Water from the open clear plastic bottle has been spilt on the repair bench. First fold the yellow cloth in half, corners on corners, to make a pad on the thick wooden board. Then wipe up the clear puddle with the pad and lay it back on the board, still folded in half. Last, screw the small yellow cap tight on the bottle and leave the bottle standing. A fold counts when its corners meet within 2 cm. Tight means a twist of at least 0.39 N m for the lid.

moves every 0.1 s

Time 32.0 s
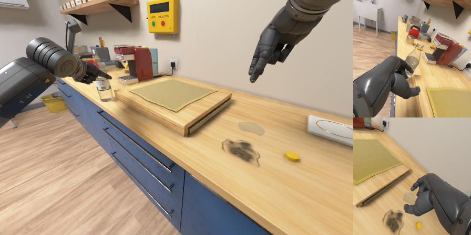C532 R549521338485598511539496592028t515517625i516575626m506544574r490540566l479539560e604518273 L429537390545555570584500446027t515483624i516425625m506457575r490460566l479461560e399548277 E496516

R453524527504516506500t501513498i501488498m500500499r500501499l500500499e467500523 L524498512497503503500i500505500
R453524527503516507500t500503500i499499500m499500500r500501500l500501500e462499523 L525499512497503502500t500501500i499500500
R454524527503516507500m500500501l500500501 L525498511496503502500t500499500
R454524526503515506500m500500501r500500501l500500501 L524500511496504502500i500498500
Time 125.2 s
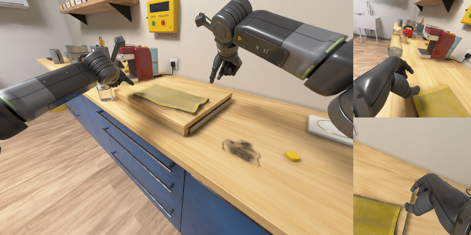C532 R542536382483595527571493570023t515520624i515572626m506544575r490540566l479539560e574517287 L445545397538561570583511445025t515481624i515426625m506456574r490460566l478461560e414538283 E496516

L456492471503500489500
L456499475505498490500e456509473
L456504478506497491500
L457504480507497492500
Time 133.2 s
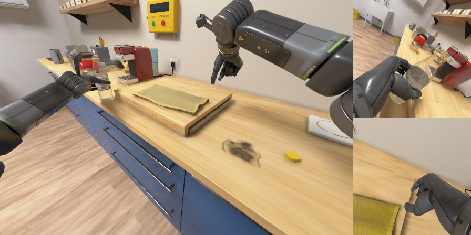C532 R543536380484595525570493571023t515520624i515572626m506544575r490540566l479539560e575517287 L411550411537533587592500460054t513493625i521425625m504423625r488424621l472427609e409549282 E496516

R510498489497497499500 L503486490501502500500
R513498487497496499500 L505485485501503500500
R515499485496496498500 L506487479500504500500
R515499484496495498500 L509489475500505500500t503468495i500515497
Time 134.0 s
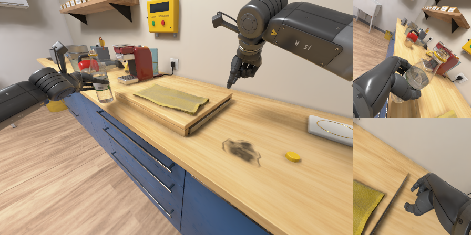C532 R554536369488598513560497580023t515520624i515573626m506544575r490540566l479539560e589516281 L421544393552532579583500445054t513493625i521425625m504423625r488423621l472427609e392547270 E496516

R516500482497494497500 L530496468500514500500
R516500481496494497500 L533497468500515500500t504468495r500505500
R516500481496494497500 L534497468500515500500
R516500481497494497500 L533497468500515500500
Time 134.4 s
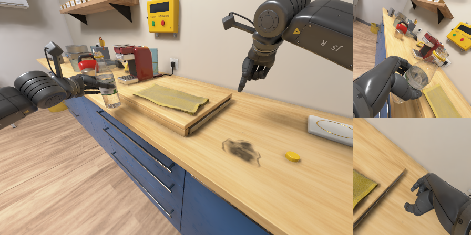C532 R560537362491599508553498585023t515520624i515573626m506544575r490540566l479539560e596517277 L433543382565532569573500431054t514493625i521425625m504423625r487424622l472427609e385548263 E496516

R516500482497495497500 L532497469500514500500
R515500483497495497500 L530497471500514500500
R512500485497496498500 L526498476500512500500
R510500488498496498500 L520498481500509500500
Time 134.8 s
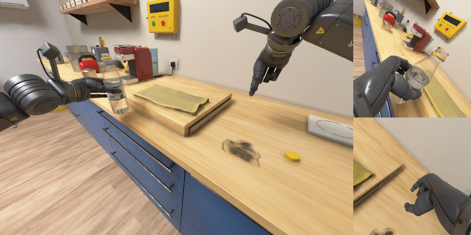C532 R565537356494600504547499588023t515520624i515573626m506544575r490540566l479539560e603518274 L445543370577532555559500419054t514493625i521425625m504423625r487424622l472427609e381548259 E496516

R507499491 L514498486500507500500
R505499494499498499500 L509498490500505500500
L505498494
L502498497
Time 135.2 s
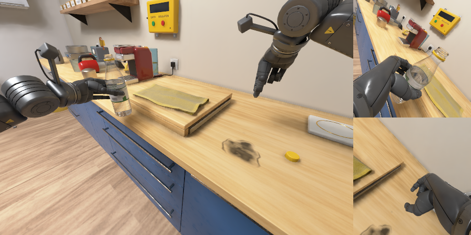C532 R568537353496600502544500590023t515520624i515573626m506544575r490540566l479539560e605518272 L450543365580532550553500415054t514493625i521425625m504423625r487424622l472427609e380548258 E496516

hold
hold
hold
hold
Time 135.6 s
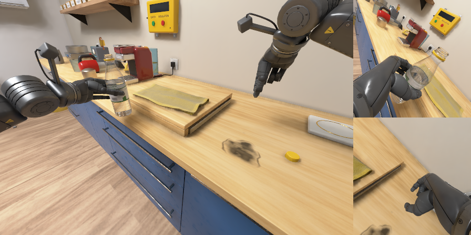C532 R568537353496600502545500590023t515520624i515573626m506544575r490540566l479539560e605518272 L449543366580532550553500415054t514493625i521425625m504423625r487424622l472427609e380548258 E496516

R500498498
hold
hold
hold
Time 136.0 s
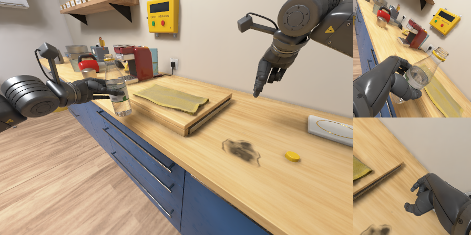C532 R567537353496600502545500590023t515520624i515573626m506544575r490540566l479539560e605518272 L449543366580532550553500415054t514493625i521425625m504423625r487424622l472427609e380548258 E496516

R500497498 L501495498
R500491497e498494500 L501489497e502496501
R500483496501500500500e497488499 L501481496e504493500
R500476496e496483498 L500475496501500501500e506489499
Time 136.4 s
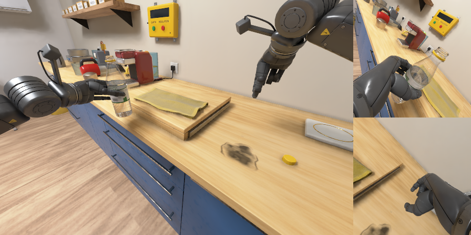C532 R567537354496600503544500590023t515520624i515573626m506544575r490540566l479539560e605519273 L450542367580532550553500415054t514493625i521425625m504423625r487424622l472427609e381550259 E496516

R501474496e495480499 L500473496e507485499
R501470498e493477498 L500470498501500500500e508481499
R501470499e491475498 L501468499e509479500
R500473500e492476498 L500472500e508480499
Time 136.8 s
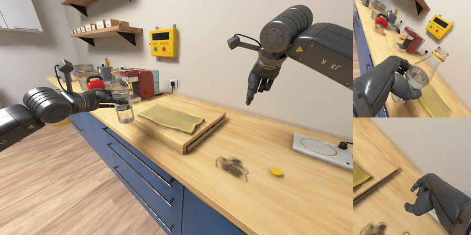C527 R567538364496600503544499590023t515520624i515573626m506544575r490540566l479539560e601524282 L449544376580532550553502415054t515493625i521425625m504423625r487424622l472427609e383558268 E496516

R500477500501500500500e494477497 L500476499e507479499
R500478499e495479497 L500478499e507480498
R500478499e494479497 L500477499e507480499
R500479499e494479498 L501478499e507481499
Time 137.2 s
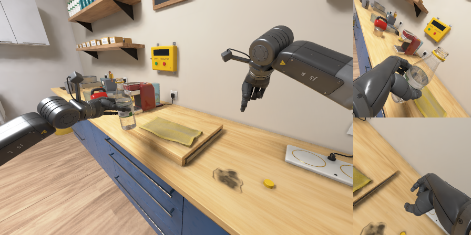C524 R566541371496600504544499590023t515520624i515573626m506544575r490540566l479539560e599527287 L448547383580532550553501415054t515493625i521425625m504423625r487424622l472427609e385561274 E496516

R501480499e494479498 L500479499e506480499
R501480499e494481499 L500479499e506481499
R501480499e493481499 L500479499e506482500
R500483500500500500500e494483500 L501482499499500500500e506485500
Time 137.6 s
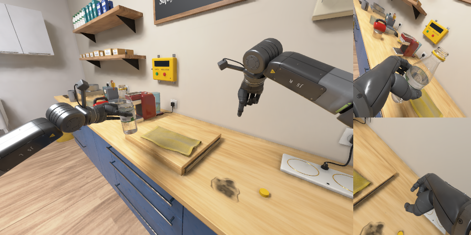C522 R566543376496600503544499590023t515520624i515573626m506544575r490540566l479539560e597528291 L448548388580532550553501415054t515493625i521425625m504423625r487424622l472427609e386562278 E496516

R500482500e494482500 L500482499e506484500
R500481499e495481500 L500480499e506482499
R501479499500500500500e494479499 L500478499e506481500
R500480499e494481500 L501479499e506483500
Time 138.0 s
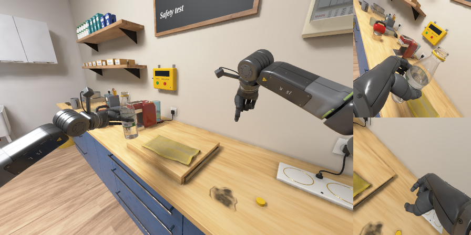C520 R565545382496600503544499590023t515520624i515573626m506544575r490540566l479539560e595530295 L447551393580532550553501415054t515493625i521425625m504423625r487424622l472427609e388565282 E496516

R500484500e495483501 L500483500e506485500
R501490500499500500500e498487501 L500489500e505489500
Le504497501
R500499499 L501498499
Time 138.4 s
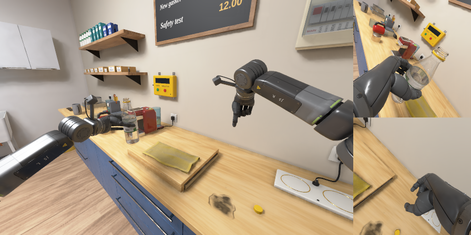C519 R565549385496600502544500590023t515520624i515573626m506544575r490540566l479539560e593531298 L447555396580532550553501415054t515493625i521425625m504423625r487424622l472427609e390568285 E496516

hold
L500495498500500500500
hold
hold
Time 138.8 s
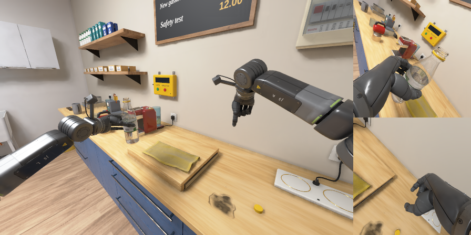C519 R565549385496600502544500590023t515520624i515573626m506544575r490540566l479539560e593531298 L447555396580533550553500415054t515493625i521425625m504423625r487424622l472427609e390568284 E496516

R501498498 E495507
E479530
E458560
E441584
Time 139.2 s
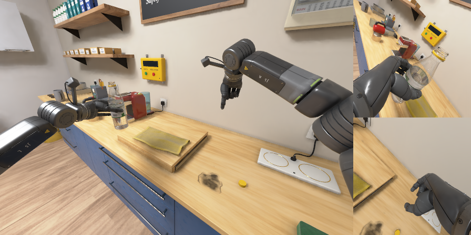C527 R548546391496600501535500594023t515520624i515573626m506544575r490540566l479539560e586528307 L430551390575533558561500421054t515493625i521425625m504423625r487424622l472427609e384565273 E490525

E438590
E450573
hold
hold
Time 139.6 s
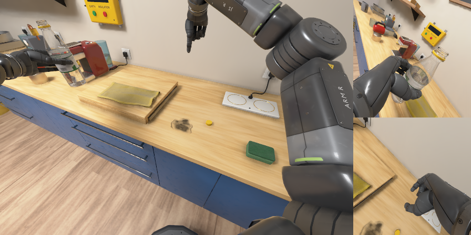C544 R515539399495600501515500599023t515520624i515573626m506544575r490540566l479539560e568522325 L399545375562533572576500435054t515493625i521425625m504423625r487424622l472427609e377558251 E479541

hold
hold
hold
hold
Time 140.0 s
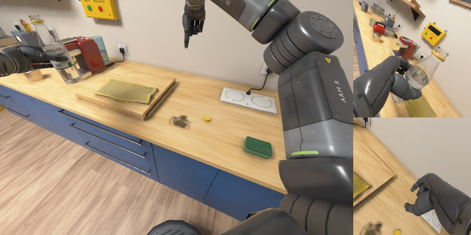C545 R513539399495600501515500599023t515520624i515573626m506544575r490540566l479539560e567521325 L398545374561533572576500435054t515493625i521425625m504423625r487424622l472427609e377558250 E478542

hold
hold
Re499491496
Re500485493
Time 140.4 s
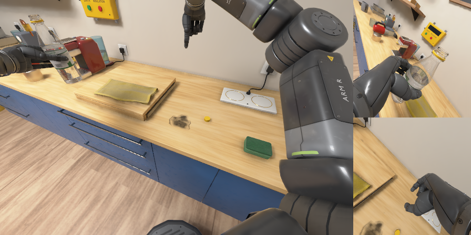C545 R513539399496600500514500599023t515520624i515573626m506544575r490540566l479539560e567520325 L398545374561533572576500435054t515493625i521425625m504423625r487424622l472427609e377558250 E478542

Re499483492
Re499485492
Re498486492
Re497486492 Lt501468495m501510497r500506499
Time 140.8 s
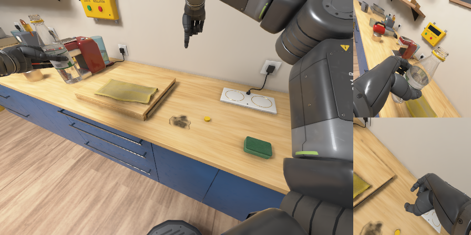C545 R513539399496600501514500599023t515520624i515573626m506544575r490540566l479539560e567513321 L398545374561533572576500435054t515493625i521425625m504423625r487424622l472427609e377558250 E478542

hold
hold
hold
Ri500501500
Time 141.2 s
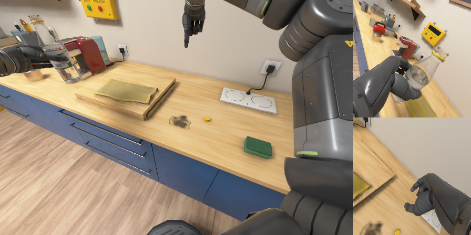C545 R513539399495600501514500599023t515520624i515573626m506544575r490540566l479539560e567511320 L398545374561533572576500435054t514493625i521425625m504423625r487424622l472427609e377558250 E478542

Rt500497501i501505501m500500504
Rt500487502i501516502m499502520
Rt500476500i503524500m498523541
Rt500473498i505523498m497555544
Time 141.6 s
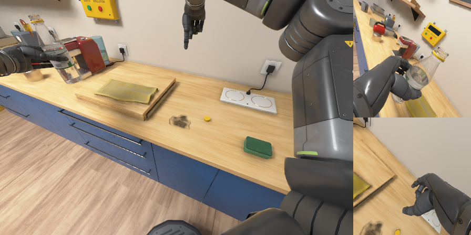C545 R513539399495600501514500599054t515503626i517592627m505553607r490540566l479539560e567511320 L398545374561533572576500435054t514493625i521425625m504423625r487424622l472427609e377558250 E478542

Rt500479497i505517497m500553529
Ri506510498m502540509
Rm503518500
hold
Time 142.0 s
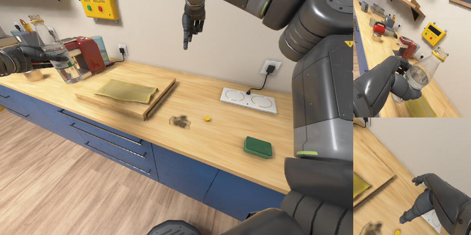C545 R513539399495600501514500599096t515487623i524606624m506605625r490540566l479539560e567511320 L398545374561533572576500435054t514493625i521425625m504423625r487424622l472427609e377558250 E478542

R502499498t500503501i500495501m500496500 L501498499
R504502497t500508501i500489501m500488500 L506500498500501500500
R506505495t500511501i500488500m500488500 L513502497500502500500
R510511491500501500500t500512501i500488500m500488500 L524506495500504500500
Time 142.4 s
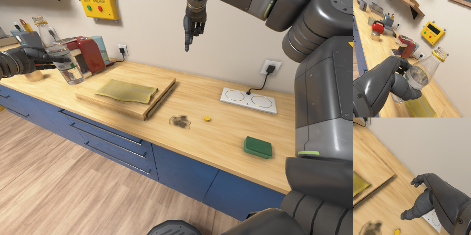C545 R515541398496600501515500599082t515497624i524594625m506594625r490540566l479539560e569512320 L401546374562533571575500434054t514493625i521425625m504423625r487424622l472427609e377559250 E478542

R515515488t500512500i500488500m500488500 L533509493500506500500
R519520485500501500500t500512500i500487500m500488500 L541512492499507501500
R520522484500501499500t500512500i500495500m500495500 L545513492499508501500
R521525483t500505500i500495500m500495500 L548514492500509500500
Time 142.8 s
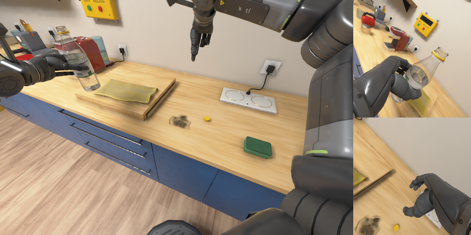C545 R522549392496600501516500599056t515511624i524582625m506582625r490540566l479539560e580514318 L417552371569534564568500427054t514493625i521425625m504423625r487424622l472427609e378562251 E478542

R521525484499502499500t500504500i500498500 L547515492500509500500
R520524484m500498500 L547515492500509500500
R520524483500501499500t501517498i499492499m500492498r500500498l500500498e523508492 L547515491499509501500
R520524483500501499500t500502500i500499500m500499500r500500499l500500499 L547515491499509501500
